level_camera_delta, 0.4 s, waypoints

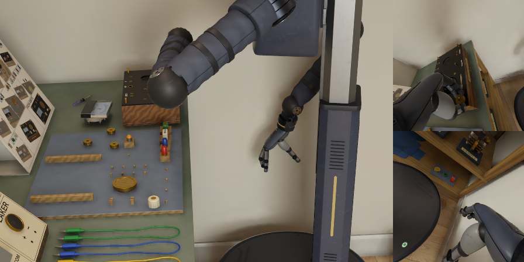R 259 1125 2025, 33 94 -4, -93 33 12, 96, tips 15 -12 123, 21 106 124, 4 106 125, -13 107 122, -28 104 102. L -92 745 1784, 0 100 0, 38 0 -93, 17, tips 15 -31 124, 23 -62 125, 7 -64 125, -10 -43 56, -22 -41 51. Base. Camera 1658, -2 44 90, 100 4 0

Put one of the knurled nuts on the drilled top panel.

R500500500500500500500t500500500i500500500r500500500 L500501500501500499512t500507500i501494500m500494500r500500501l500500502 B500500500
